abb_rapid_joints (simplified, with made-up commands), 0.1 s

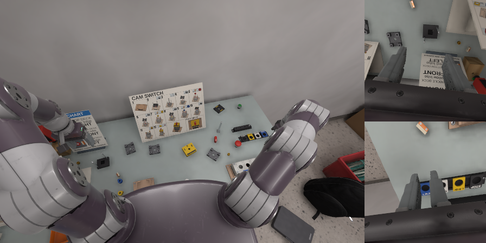R joints 51 65 20 52 0 43 -57, 383 -588 93, -1 0 -100, -11 99 0, 20. L joints 32 14 28 101 1 36 -29, 370 375 278, 1 0 -100, -6 100 0, 64. Torso joints 886. Base. Camera 14 -11 891, 56 -7 -82, -12 -99 0
T_ROB_R: MoveAbsJ [51.0,65.0,20.4,52.3,-0.4,42.5,-57.2], v10, fine, tool0;
T_ROB_R: g_MoveTo 20.0;
T_ROB_L: MoveAbsJ [31.6,13.9,28.1,101.4,0.6,36.3,-28.9], v10, fine, tool0;
T_ROB_L: g_MoveTo 64.4;
Set_torso [886.0];
Set_base [0.0,0.0,0.0];

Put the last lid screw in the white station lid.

T_ROB_R: MoveAbsJ [50.8,66.5,19.6,50.8,-0.3,42.9,-57.2], v80, fine, tool0;
Set_base [0.1,0.1,0.0];
